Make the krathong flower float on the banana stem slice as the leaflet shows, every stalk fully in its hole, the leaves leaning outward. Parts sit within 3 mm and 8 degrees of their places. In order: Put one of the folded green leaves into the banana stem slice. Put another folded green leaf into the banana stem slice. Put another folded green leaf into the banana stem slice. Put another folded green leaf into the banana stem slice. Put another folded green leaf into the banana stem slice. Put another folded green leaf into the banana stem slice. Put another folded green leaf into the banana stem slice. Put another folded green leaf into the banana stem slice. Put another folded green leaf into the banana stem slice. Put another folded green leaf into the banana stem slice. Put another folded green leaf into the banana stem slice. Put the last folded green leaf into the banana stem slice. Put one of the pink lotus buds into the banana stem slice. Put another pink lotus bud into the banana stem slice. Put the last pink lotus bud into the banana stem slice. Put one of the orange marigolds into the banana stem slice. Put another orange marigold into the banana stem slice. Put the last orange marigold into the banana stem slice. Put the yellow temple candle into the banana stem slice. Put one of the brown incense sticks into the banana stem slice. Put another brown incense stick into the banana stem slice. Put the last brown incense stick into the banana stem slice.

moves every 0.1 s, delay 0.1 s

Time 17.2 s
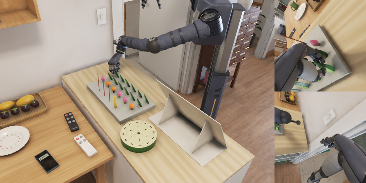C537 R527626665500600500400500506096t515488623i521606624m504606625r487607622l472604602e584577739 L466721600519598492581489558006t516462623i523442625m506441624r490460565l479461558e528649558

Lt499506502i500497501m500498501r500500501l500500501
Lt500508502i501496501r500500502l500500502
Lt500509502i501495501m500497501
Lt500504501i500498501r500500501l500500501
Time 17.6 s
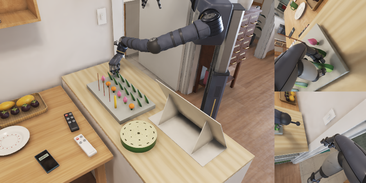C537 R527626665500600500400500506096t515488623i521606624m504606625r487607622l472604602e584577739 L466722600519598492581489558014t515468624i524439625m506439625r490460565l479461559e528650559

Lt500496500i500504500m500504500
Lt500494500i500506500m500505500
Lt500493500i500507500m500505500
Lt500495500i500506500m500505500
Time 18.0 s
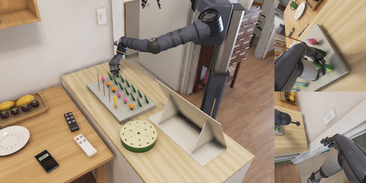C537 R527626665500600500400500506096t515488623i521606624m504606625r487607622l472604602e584577739 L466722600519598492581489558007t515465625i524443626m506442626r490460566l479461559e528650559

Lt500498499i499502499m500501499
L500498500t500495498i499502498m500502498r500500499l500500499
L500495500i499501499m500501499r500500498l500500498
L500491499r500500497l501500497
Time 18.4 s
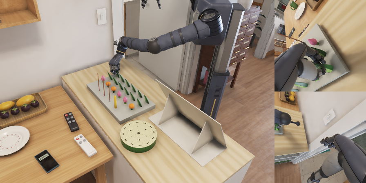C537 R527626665500600500400500506096t515488623i521606624m504606625r487607622l472604602e584577739 L466721600519598492581489558006t515464625i524443625m506443625r490460565l478461559e528649558

L500488499t501496499l501499498
L500483500
L500477500i500503499r500499498l500499499
L500467500
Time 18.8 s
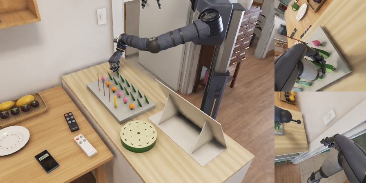C537 R527626665500600500400500506096t515488623i521606624m504606625r487607622l472604602e584577739 L466714600519598492581489558006t515464625i524443626m506442626r490460563l479460556e527647556

L501459498
L502455487e495477478
L503458472500501499500
L505472454501504499500
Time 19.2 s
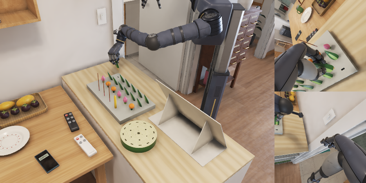C537 R527626665500600500400500506096t515488623i521606624m504606625r487607622l472604602e584577739 L467696594519598492581489558006t515464625i524443626m506442626r490459562l479460556e525638547

L507488439501507499500
L508498432501509499500e520494436
L509502432500509499500e525494440
L509503434500510499500e530494444
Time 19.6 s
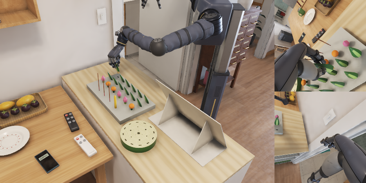C537 R527626665500600500400500506096t515488623i521606624m504606625r487607622l472604602e584578739 L470693567518598490587488548006t515464625i524443626m506442626r490459561l479460556e534635520

L508503435501510498500e533494449
L508504434501510498500e536494453
L509504433500509499500e538492457
L508504433500509499500e537490463
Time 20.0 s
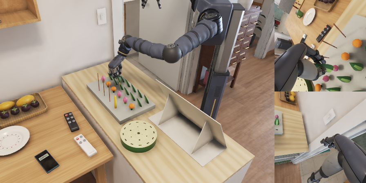C537 R527627665500600500400500506096t515488623i521606624m504606625r487607622l472604602e584577739 L474694539519598488593486534006t515464625i524443626m506442626r490459561l479460556e549633500

L508504433501510499500
L508504433501510499500
L509503434500510499500
L509503434500510499500
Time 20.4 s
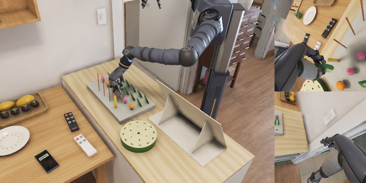C537 R527626665500600500400500506096t515488623i521606624m504606625r487607622l472604602e584577739 L477696510519597486597484520006t515464625i524443626m506442626r490459561l479460556e564629488

L508504434500509500500
L508504434500509500500
L508506435500510499500
L508509440500508499500
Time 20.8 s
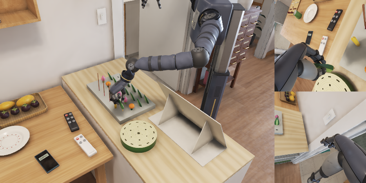C537 R527626665500600500400500506096t515488623i521606624m504606625r487607622l472604602e584577739 L481698481518597484598483506006t515464625i524443626m506442626r490459561l479460556e573627483

L507513447500506500500e502500499
L505520461500504500500
L503525475
L501527489
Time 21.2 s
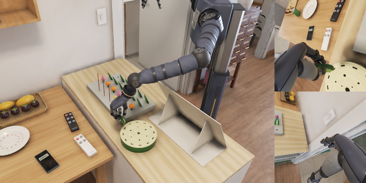C537 R527626665500600500400500506096t515488623i521606624m504606625r487607622l472604602e584577739 L483706464517597484598482500006t515464625i524443626m506442626r490459561l479460556e572629484

L500522497
L500513501
hold
hold
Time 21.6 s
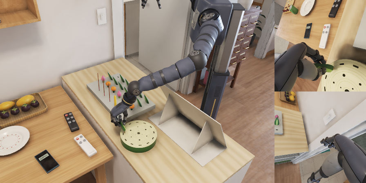C537 R527626665500600500400500506096t515488623i521606624m504606625r487607622l472604602e584577739 L483712463517597483598482500006t515464625i524443626m506442626r490459561l479460556e571632485

hold
hold
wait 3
L499499499499500501500
L498499497499501502500i499502499m500503499
